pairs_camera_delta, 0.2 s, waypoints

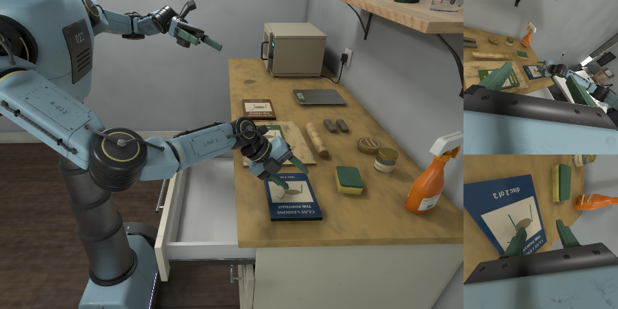R 171 63 823, 74 55 39, 67 -63 -39, 60. L -78 -352 955, 73 55 -40, -56 14 -82, 110. Camera 1477, 0 -83 -55

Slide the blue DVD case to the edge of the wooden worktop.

R: position x=+0 y=+13 z=+9 rotation rx=+0.0 ry=+0.2 rz=+0.0
